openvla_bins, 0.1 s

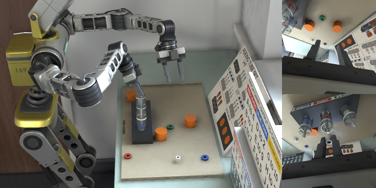R -2 -9 1895, 42 75 51, -2 -55 84, 17. L 139 -64 1923, 19 98 10, 94 -21 27, 47. Base. Camera 1214, -3 -84 -55

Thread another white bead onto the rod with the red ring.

129 133 132 128 128 128 0 128 128 128 128 128 128 108 128 128 128
